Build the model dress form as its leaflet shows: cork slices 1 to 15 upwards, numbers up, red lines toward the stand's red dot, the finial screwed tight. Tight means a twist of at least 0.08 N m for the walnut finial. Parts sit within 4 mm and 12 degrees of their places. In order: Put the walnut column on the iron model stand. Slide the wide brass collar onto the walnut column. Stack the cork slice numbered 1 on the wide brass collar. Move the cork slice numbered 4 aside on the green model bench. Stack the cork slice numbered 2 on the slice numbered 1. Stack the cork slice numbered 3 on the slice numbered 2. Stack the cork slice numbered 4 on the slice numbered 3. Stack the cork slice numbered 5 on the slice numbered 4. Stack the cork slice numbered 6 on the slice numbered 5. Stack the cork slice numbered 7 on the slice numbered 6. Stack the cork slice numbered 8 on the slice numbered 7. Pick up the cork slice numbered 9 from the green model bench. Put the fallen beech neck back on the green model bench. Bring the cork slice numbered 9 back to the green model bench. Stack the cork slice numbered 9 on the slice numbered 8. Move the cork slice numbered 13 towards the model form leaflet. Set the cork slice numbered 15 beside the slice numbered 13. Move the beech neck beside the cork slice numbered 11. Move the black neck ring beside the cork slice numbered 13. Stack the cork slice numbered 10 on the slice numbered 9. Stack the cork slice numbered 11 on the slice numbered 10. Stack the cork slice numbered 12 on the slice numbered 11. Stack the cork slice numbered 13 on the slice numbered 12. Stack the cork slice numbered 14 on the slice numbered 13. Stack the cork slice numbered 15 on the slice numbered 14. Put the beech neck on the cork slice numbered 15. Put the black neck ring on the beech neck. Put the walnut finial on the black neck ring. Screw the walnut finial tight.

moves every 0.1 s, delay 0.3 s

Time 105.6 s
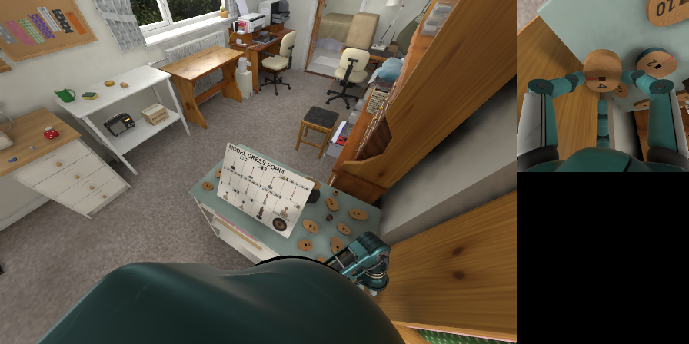C552 R599685278533592520495480598056t500461652i533519652m472516651e525648253 E532552

R500510500i497494499
R500517500i497494499
R500519500i497494499
R500518500i497494499
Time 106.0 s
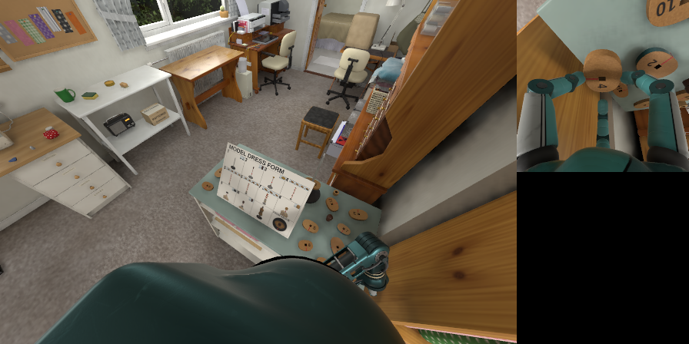C552 R599686278534592520495480598056t500461652i533519652m472516651e524648252 E532552

R500514500i497494499
R500510500i497494499
R499506500i497494499
R499504500i497494499
